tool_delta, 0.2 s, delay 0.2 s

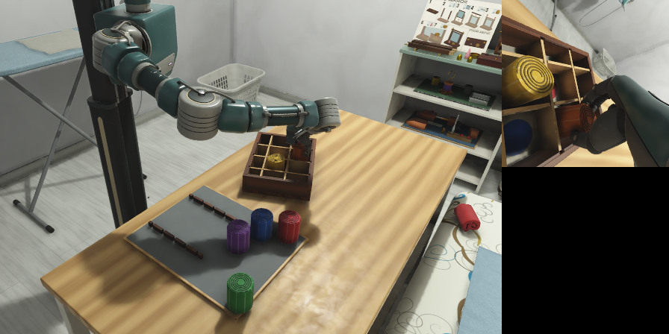R 174 610 1008, 23 94 26, -58 -9 81, 34, tips 17 22 125, 21 71 125, 4 71 126, -10 40 66, -21 39 59. Base. Camera 689, 2 56 83, 100 -4 0

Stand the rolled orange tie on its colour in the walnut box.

R503499510500500500498t500502500i500499501m500500500r500500500l500500500 B500500500
